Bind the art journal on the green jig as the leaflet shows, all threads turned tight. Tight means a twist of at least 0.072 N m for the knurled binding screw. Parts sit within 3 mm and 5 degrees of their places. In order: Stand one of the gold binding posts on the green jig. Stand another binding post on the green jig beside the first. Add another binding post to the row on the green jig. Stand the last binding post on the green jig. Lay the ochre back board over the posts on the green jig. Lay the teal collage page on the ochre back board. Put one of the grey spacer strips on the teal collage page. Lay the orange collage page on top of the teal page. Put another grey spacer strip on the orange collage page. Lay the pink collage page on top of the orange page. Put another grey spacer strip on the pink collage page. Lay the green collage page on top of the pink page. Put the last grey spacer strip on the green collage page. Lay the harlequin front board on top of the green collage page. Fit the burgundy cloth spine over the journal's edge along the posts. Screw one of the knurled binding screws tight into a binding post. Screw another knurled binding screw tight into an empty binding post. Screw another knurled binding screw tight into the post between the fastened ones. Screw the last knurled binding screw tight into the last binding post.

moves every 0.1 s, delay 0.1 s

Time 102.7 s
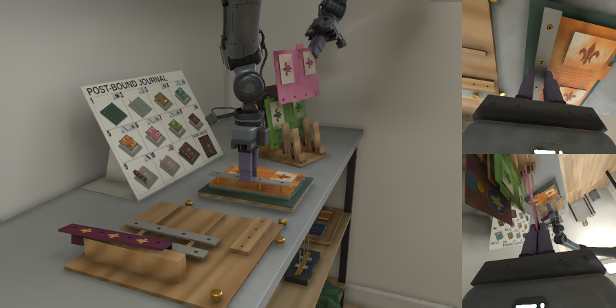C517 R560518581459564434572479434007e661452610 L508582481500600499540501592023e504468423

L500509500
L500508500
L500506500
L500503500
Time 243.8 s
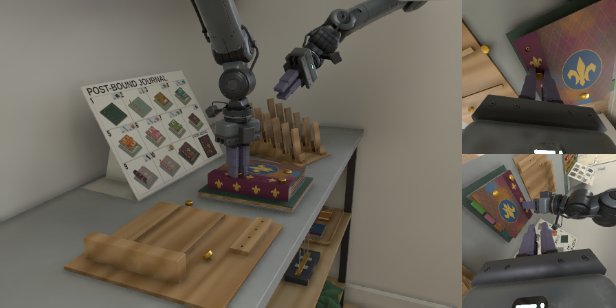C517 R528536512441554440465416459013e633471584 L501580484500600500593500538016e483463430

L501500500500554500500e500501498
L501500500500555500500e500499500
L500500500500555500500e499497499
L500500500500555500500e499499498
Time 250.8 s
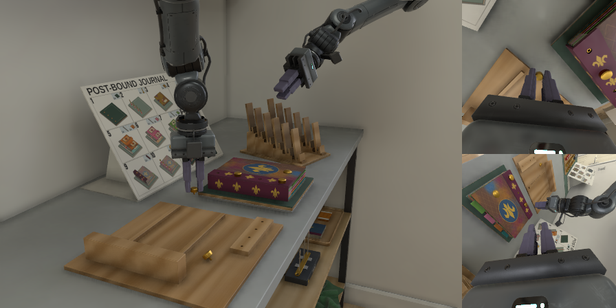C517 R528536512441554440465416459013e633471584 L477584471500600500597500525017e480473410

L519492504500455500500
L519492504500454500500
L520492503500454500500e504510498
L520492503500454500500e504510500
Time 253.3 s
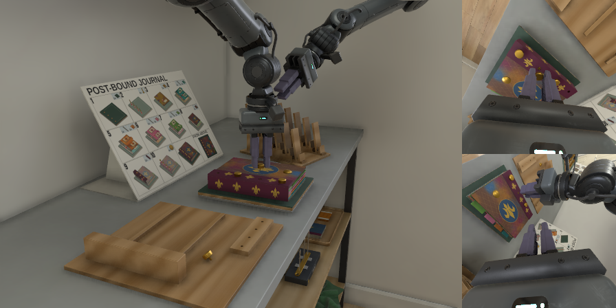C517 R528536512441554440465416459013e633471584 L514573478500600500401500489017e483474419

L500511499
L500508500
L499505500
L499504500
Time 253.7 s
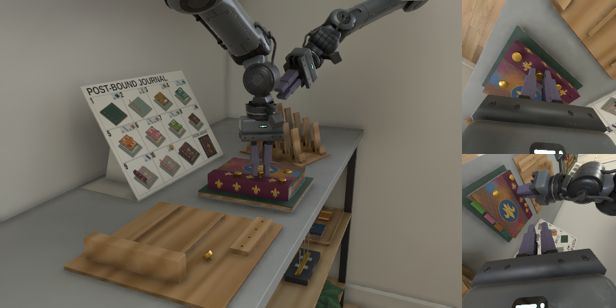C517 R528536512441554440465416459013e633471584 L515578478500600500401500489017e484476419

hold
L500501500
L501501500
L501501500
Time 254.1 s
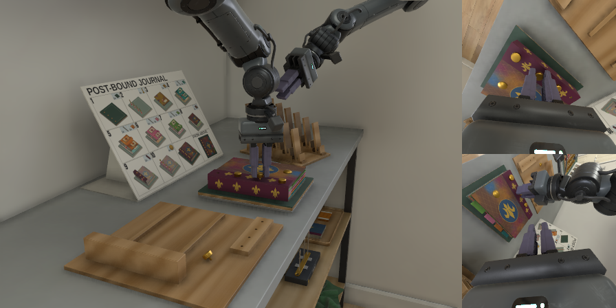C517 R528536512441554440465416459013e633471584 L514578478500600500401500489017e484477419

L500502500
L500503500
hold
hold
L500501500500514500500
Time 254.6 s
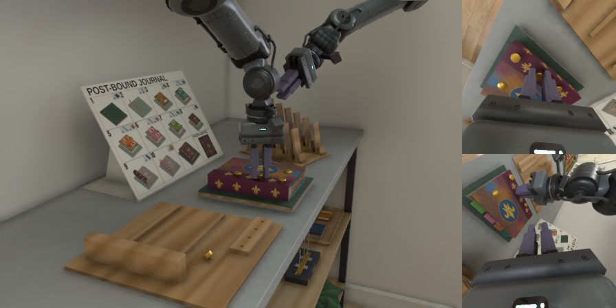C517 R528536512441554440465416459013e633471584 L514579478500600500401500489017e484477419

L500501500500529500500
L500501500500543500500e497485509
L500501501500553500500
L500501501500558500500e499481514
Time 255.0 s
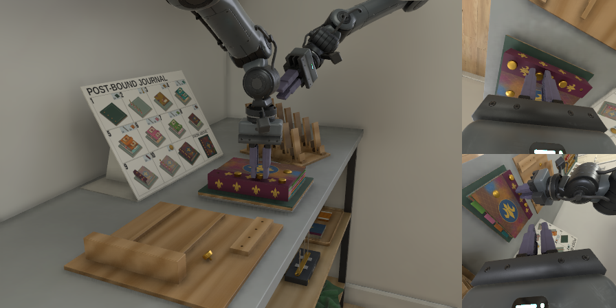C517 R528536512441554440465416459013e633471584 L514579478500600500404500529017e483473422

L500501501500558500500
L500501501500558500500e501480516
L500501501500558500500
L500501501500558500500
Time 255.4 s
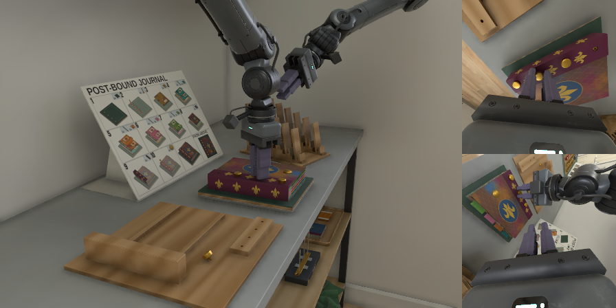C517 R528536512441554440465416459013e633471584 L514579478500600500462500593017e483465428

L500501501500558500500e502488510
L500501501501558500500e501496504
L500501501501557500500e500498501
L500501501500558500500e500500500
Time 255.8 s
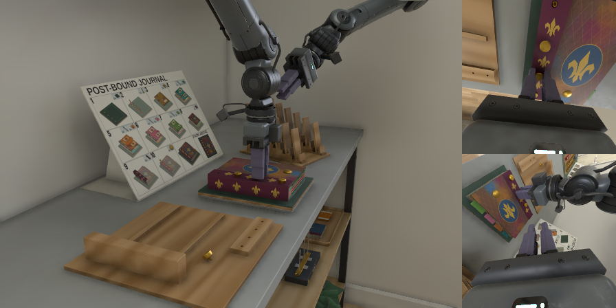C517 R528536512441554440465416459013e633471584 L514579478500600500549500587017e484459433

L501501500500558500500e500503499
L501501500500558500500e500502499
L501501500500558500500e500500500
L500501500500558500500e501497503
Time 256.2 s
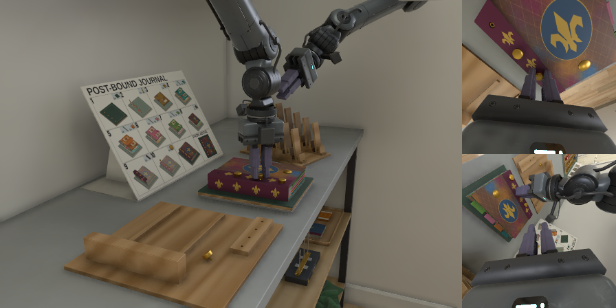C517 R528536512441554440465416459013e633471584 L514579478500600500599500517017e484460433

L500501500500558500500e500500500
L500501500500558500500e499503497
L500501500500558500500e500500500
L500501500500558500500e500497501
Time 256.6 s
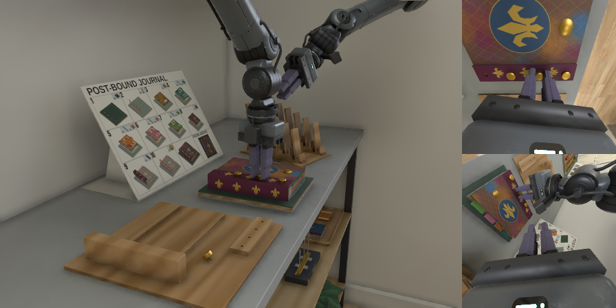C517 R528536512441554440465416459013e633471584 L515579478500600500575500434017e484459433

L500501500500556500510
L500501500500544500507
L500501500500530500500
L500501500500516500500
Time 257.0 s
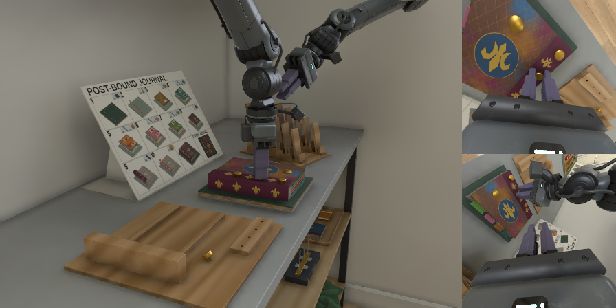C517 R528536512441554440465416459013e633471584 L515579478500600500504500400017e485456436

hold
hold
hold
hold
hold
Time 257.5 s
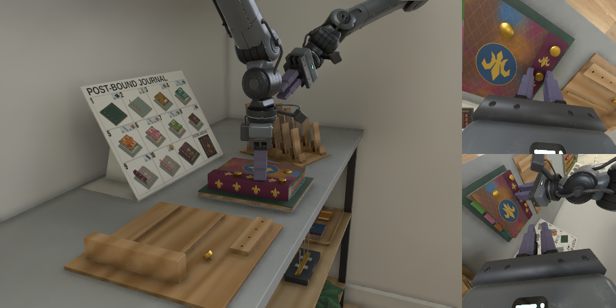C517 R528536512441554440465416459013e633471584 L514579478500600500490500400024e486455437

L501500500500486500500
L501500501500471500500e494518484
L500500501500457500500e493527477
L499500500500447500500
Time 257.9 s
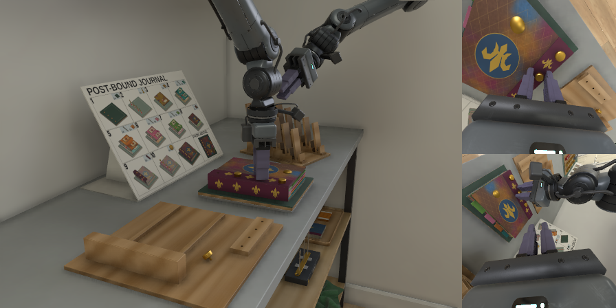C517 R528536512441554440465416459013e633471584 L515579478500600500520500402024e484458434

L499500500500443500500
L499501500500442501500
L500501500500442501500
L500500500500442500500
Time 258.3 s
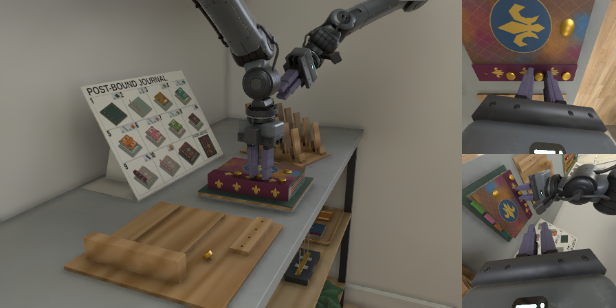C517 R528536512441554440465416459013e633471584 L514579478500600500588500453024e483469426

L499500500500442500500
L499500500500442501500e502512492
L500500500500443501500
L501500500500443500500
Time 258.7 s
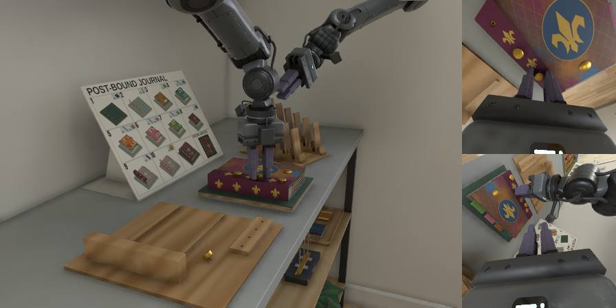C517 R528536512441554440465416459013e633471584 L514579478500600500592501540024e484476421

L501501500500442500500
L500500500500442500500
L500500500500442500500e504510494
L500500500500442501500e500501499
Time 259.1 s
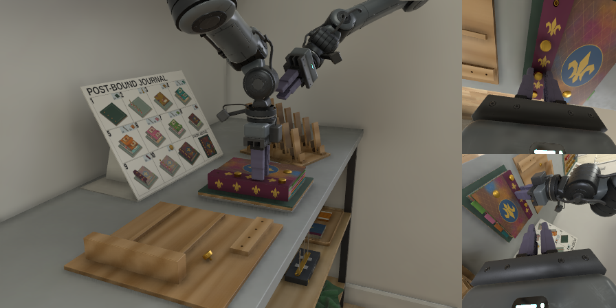C517 R528536512441554440465416459013e633471584 L514579478500600500516500599024e487484416

L500500500500442501500e500500500
L500500500500442500500e499498501
L500500500500442500500e500501500
L500500501500443500500e500501500
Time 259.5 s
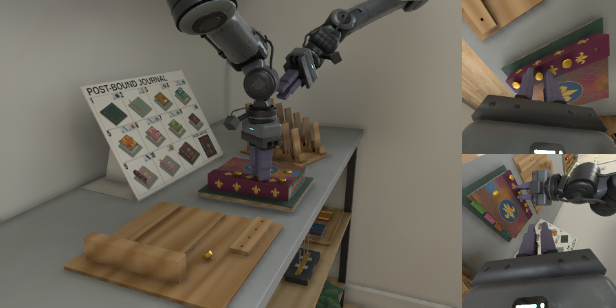C517 R528536512441554440465416459013e633471584 L514579478500600500441500581024e486484416

L501500500500442500500e500500500
L499500500500442500500e500500499
L500500500500442500500e500499500
L500500500500442500500e501502499
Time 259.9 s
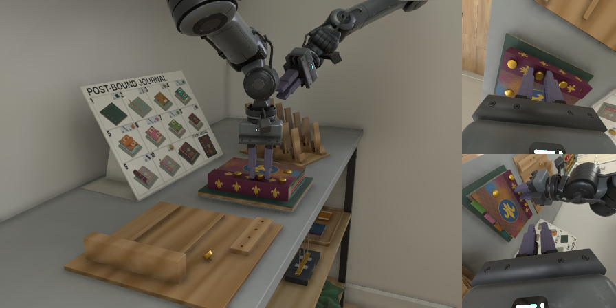C517 R528536512441554440465416459013e633471584 L514579478500600500400500505024e486484416

L500500500500442500500e500500500
L500500499500444500487e501503498
L500500500500456500500
L500501500500472500500
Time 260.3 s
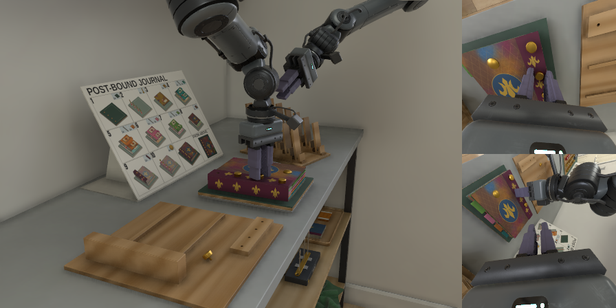C517 R528536512441554440465416459013e633471584 L514579478500600500430500428024e487485415

L500500500500498500500
L500500500500523500500
L500500501500542500500e494486507
L500500501500554500500
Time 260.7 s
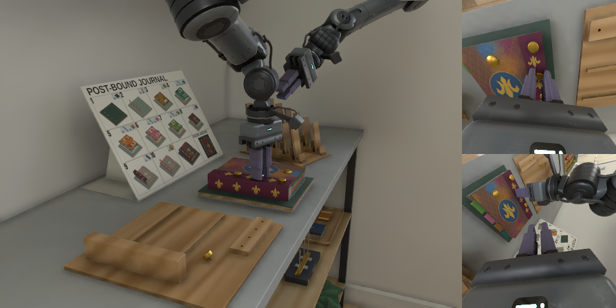C517 R528536512441554440465416459013e633471584 L514580478500600500424500435016e487486415

L500500501500558500500
L500500500500558500500e494482509
L500500500500557500500
L500500500500558500500
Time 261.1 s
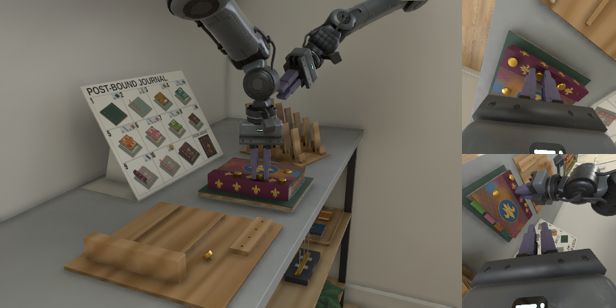C517 R528536512441554440465416459013e633471584 L514580478500600500402500518016e485478419

L500500500500558500500e497481512
L500500500500558500500
L500500501500558500500
L500500501500558500500e500480515
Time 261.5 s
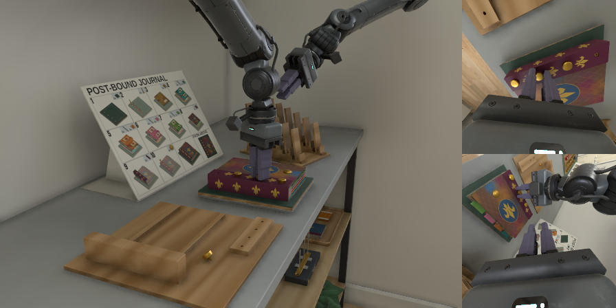C517 R528536512441554440465416459013e633471584 L514580478500600500453500588016e483470424

L500500500500558500500
L500500500500557500500
L500500500500558500500
L500500500500558500500e502489509
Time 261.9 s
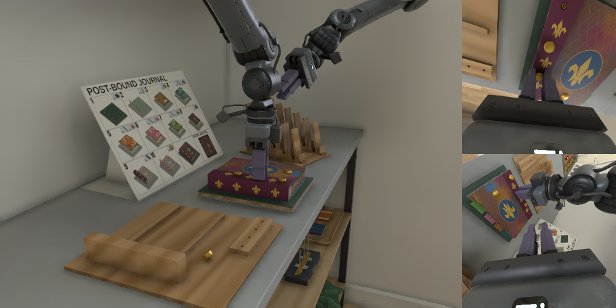C517 R528536512441554440465416459013e633471584 L514580478500600499538501592016e484462431

L500500501500558500500e500498501
L500500501500558499500e499502497
L500500500500558499500e499500498
L500500500501558500500e500498501
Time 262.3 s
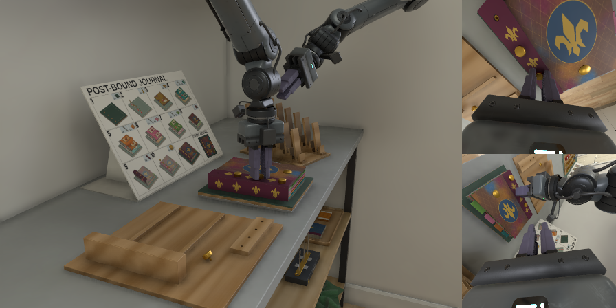C517 R528536512441554440465416459013e633471584 L514580478500600499596500528016e484460433

L500500500501558500500e500498501
L500500501500558500500e500502499
L500500501500558500500e500500500
L500500500500558500500e500500500
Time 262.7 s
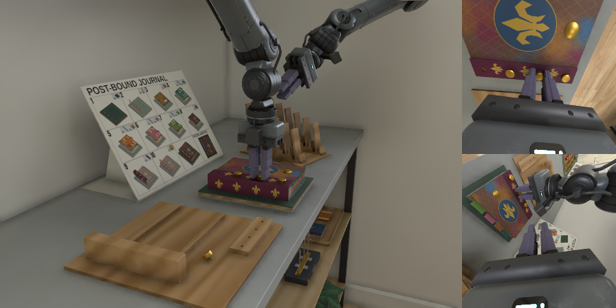C517 R528536512441554440465416459013e633471584 L514580478500600500582500442016e484459433

L500500500500558500500e500500500
L500500500500555500510
L500500501500544500508
L500500501500531500500
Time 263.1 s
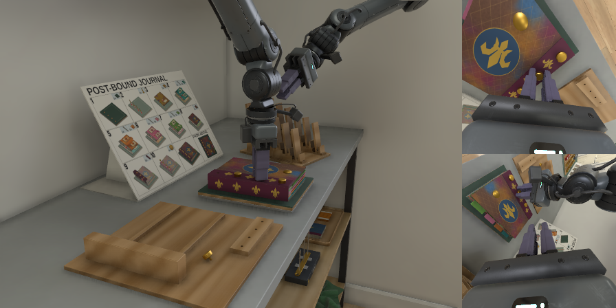C517 R528536512441554440465416459013e633471584 L514580478500600500504500400020e485456436

L500500500500516500500
hold
hold
hold
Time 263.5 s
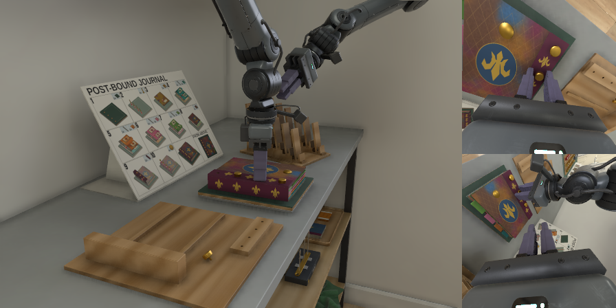C517 R528536512441554440465416459013e633471584 L514580478500600500490500400024e486455437

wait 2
L500500500500486500500
L500500500500471500500e494517484
L500500500500457500500e493527476
L500500500500447500500
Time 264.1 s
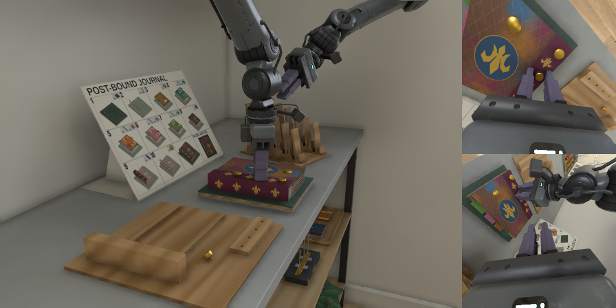C517 R528536512441554440465416459013e633471584 L514580478500600500512500401024e484458434

L500500500500443500500
L500500500500442500500
L500500500500442500500
L500501500500442500500
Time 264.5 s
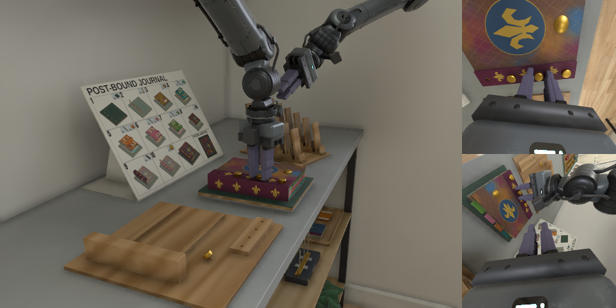C517 R528536512441554440465416459013e633471584 L514579478500600500589500454024e483471424

L500501500500443500500
L500500500500443501500e502512493
L500500500500442501500
L500500501500442500500
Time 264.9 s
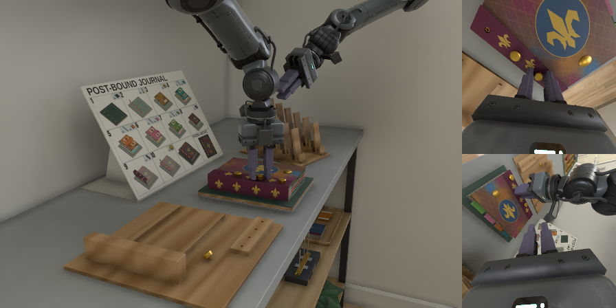C517 R528536512441554440465416459013e633471584 L514580478500600500596500529024e484476420

L500500499500442500500
L500500500500442500500
L500500500500442500500e504510495
L500501500500442500500e501501500
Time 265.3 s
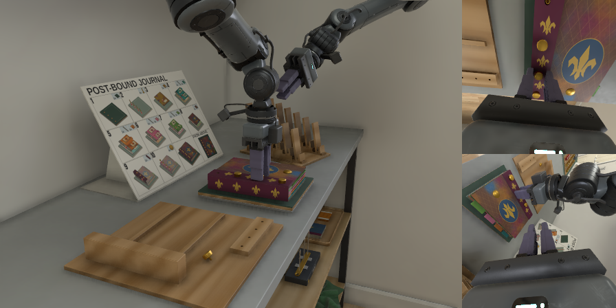C517 R528536512441554440465416459013e633471584 L514579478500600500537500593024e486484416

L500500500500442500500e500500500
L500500500500442500500e500499501
L500500500500442500500e500501500
L500500501500442500500e500500501
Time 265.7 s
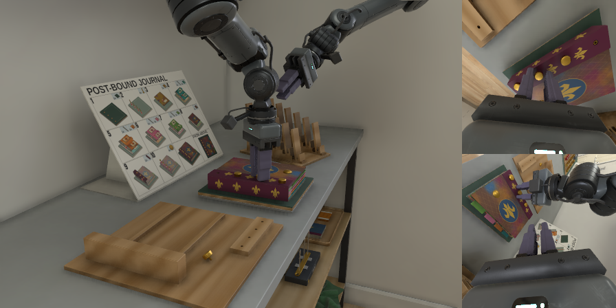C517 R528536512441554440465416459013e633471584 L514580478500600500451500587024e487484415

L500500500500442500500e500500501
L500500500500443500500e500500500
L500500500500442500500e500500500
L500500500500442500500e501502499
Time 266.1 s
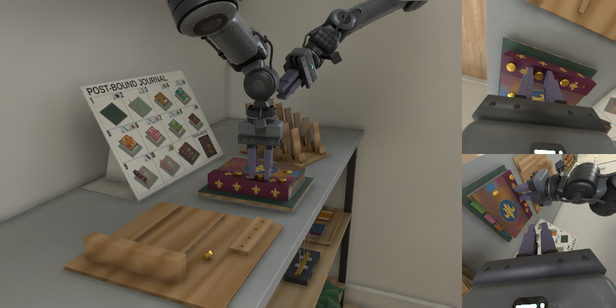C517 R528536512441554440465416459013e633471584 L514580478500600500401500516024e487485415

L500500500500442500500e500500500
L500500499500444500486e501503498
L500500500500455500500
L500500500500472500500
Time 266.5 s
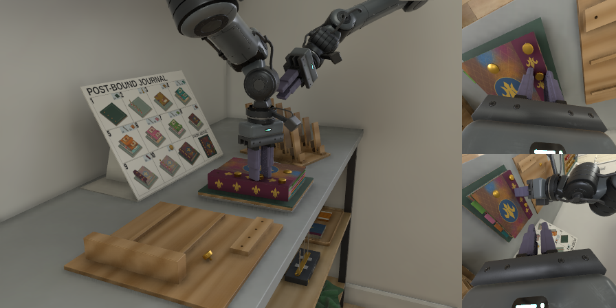C517 R528536512441554440465416459013e633471584 L514580478500600500425500434024e487485415

L500500500500498500500
L500500500500523500500
L500500500500542500500e494486507
L500500500500553500500
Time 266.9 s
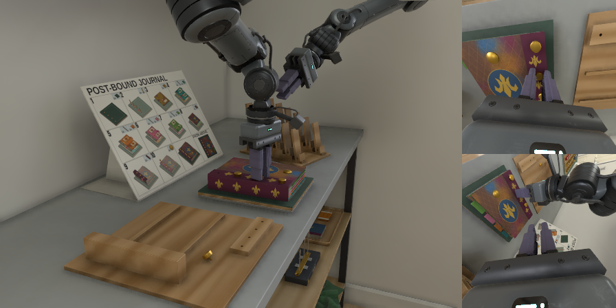C517 R528536512441554440465416459013e633471584 L514580478500600500424500435016e486484416

L500500500500557500500
L500500500500558500500
L500500500500558500500e496481514
L500500500500558500500
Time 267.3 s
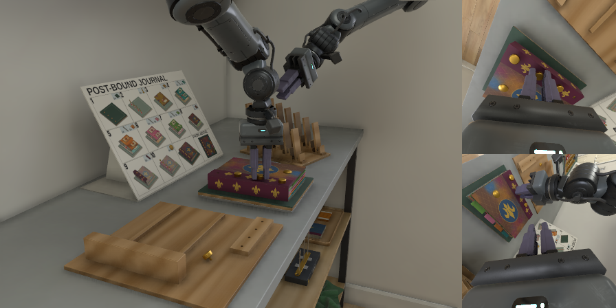C517 R528536512441554440465416459013e633471584 L514580478500600500400500506016e485479418

L500500500500558500500
L500500500500558500500
L500500500500558500500e499480515
L500500500500558500500
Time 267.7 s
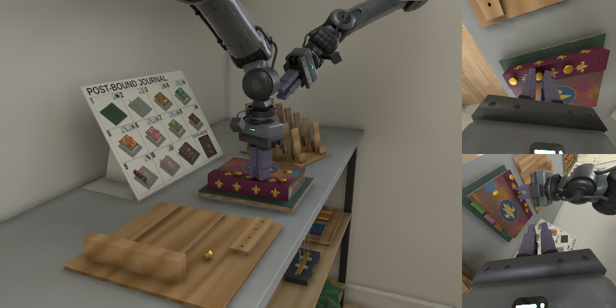C517 R528536512441554440465416459013e633471584 L514580478500600500442500582016e483471423

L500500501500558500500
L500500501500558500500e503479518
L500500501501558500500
L500500500501558500500e501491506
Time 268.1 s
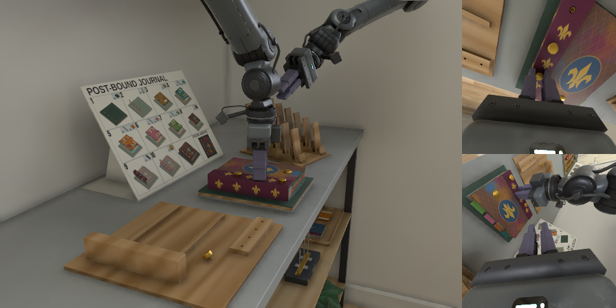C517 R528536512441554440465416459013e633471584 L514580478500600499528501596016e484462431

L500500500501558500500e500500500
L500500501500558500500e500500500
L500500501500558500500e500502499
L500500501500558500500e500500500
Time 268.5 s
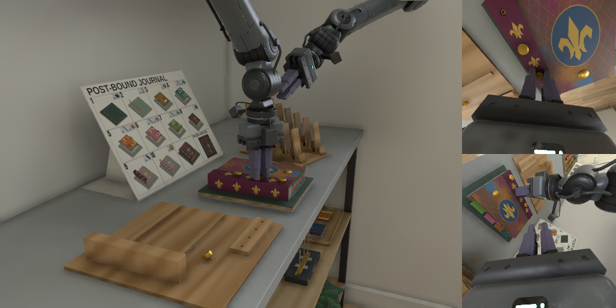C517 R528536512441554440465416459013e633471584 L514580478500600500592500538016e484459433

L500500500500558500500e500500500
L500500500500558500500e500500500
L500500500500558500500e500500500
L500500500500558499500e500498501
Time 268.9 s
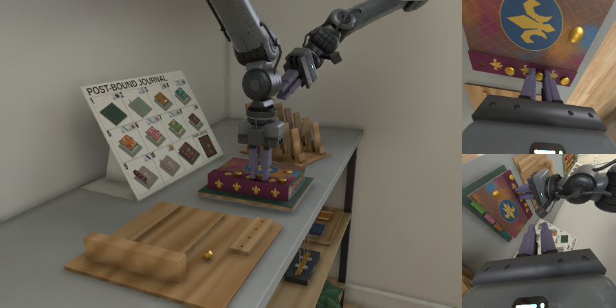C517 R528536512441554440465416459013e633471584 L514580478499600500588500452016e484460433

L500500500500558499500e500500500
L500500501500556500510
L500500501500544500508
L500500501500530500500
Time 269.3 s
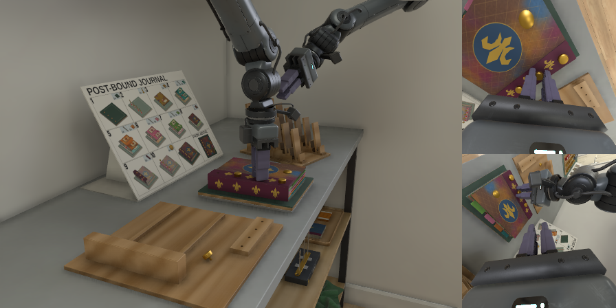C517 R528536512441554440465416459013e633471584 L514580478500600500518500402016e485458434

L500500500501515500500
L500500500501504500500
hold
L500500500500500500500
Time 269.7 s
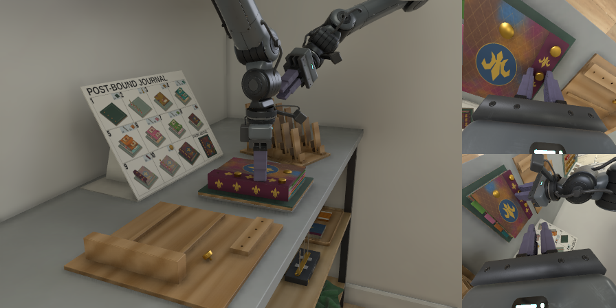C517 R528536512441554440465416459013e633471584 L514580478500600500490500400024e485455437

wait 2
L500500500500486500500
L500500500500470500500e494519483
L500500500500457500500e493527476
L500500499500447500500
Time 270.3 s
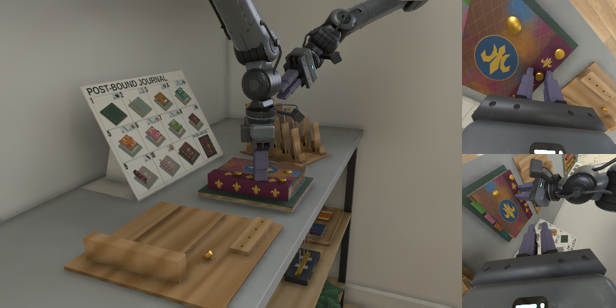C517 R528536512441554440465416459013e633471584 L514580478500600500512500401024e484459433

L500500500500443500500
L500501500500443500500
L500501500500442500500
L500500500500442500500
